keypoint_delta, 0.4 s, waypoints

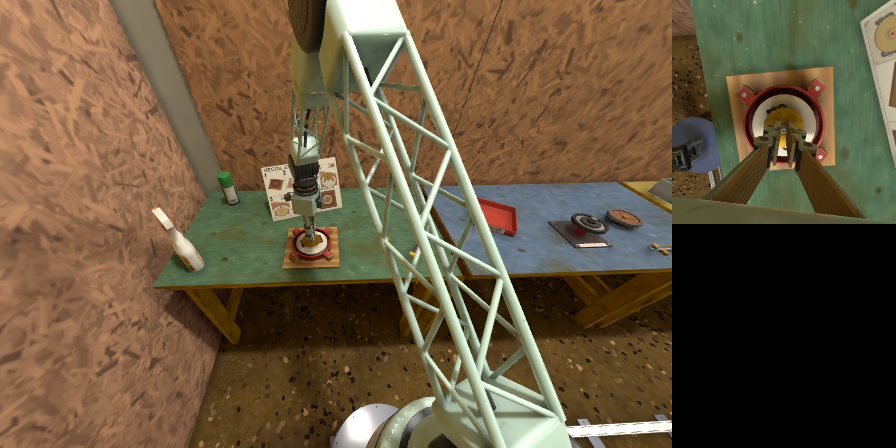R -110 710 679, 0 100 0, 18 0 98, 9. Camera 794, 0 69 73, 100 0 0

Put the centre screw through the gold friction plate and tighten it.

R500501499491500517510500485
